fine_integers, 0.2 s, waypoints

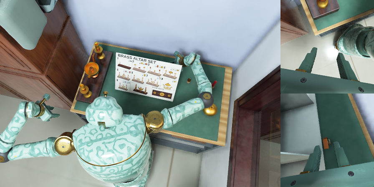R 534 -454 100, 30 62 -73, 90 -44 0, 31. L 331 298 268, 14 -26 -95, -88 -48 0, 47. Base. Camera -107 -131 1444, 34 -6 -94, -23 -97 -2
53359,-45448,10019,-22141,-13717,-8786,3087,33069,29804,26825,25483,-15054,3880,4728,0,0,0

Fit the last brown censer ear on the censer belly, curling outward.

54352,-43012,8019,-22184,-13629,-8822,3087,33027,29815,26861,25484,-15049,3879,4728,-13,-1,-3
